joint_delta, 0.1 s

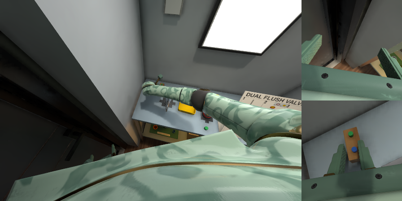R joints 50 10 -79 58 29 -94 -46, 579 -188 80, 58 -51 -64, -66 -75 0, 24. L joints -43 19 -23 113 -52 -48 -83, 211 242 24, 76 20 -61, 25 -97 0, 110. Torso joints 497. Base. Camera 93 -15 670, 53 -11 -84, -21 -98 0

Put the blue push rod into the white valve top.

R498502500504499499501500 B500500500
